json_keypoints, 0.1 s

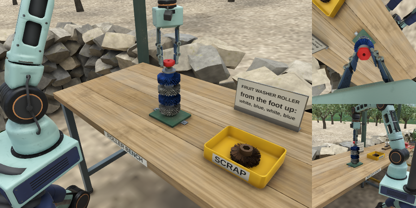R 492 -195 255, 1 0 -100, -74 67 0, 45. Base. Camera -227 -634 523, 72 51 -48, 55 -83 -5
{"arm": {"points": [491.6, -195.2, 375.2, 516.6, -216.7, 255.2, 468.0, -172.9, 255.1]}, "base": [0.0, 0.0, 0.000]}

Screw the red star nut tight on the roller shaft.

{"arm": {"points": [492.6, -195.1, 374.1, 502.1, -220.2, 254.1, 482.6, -169.4, 254.2]}, "base": [-0.1, 0.0, 0.000]}
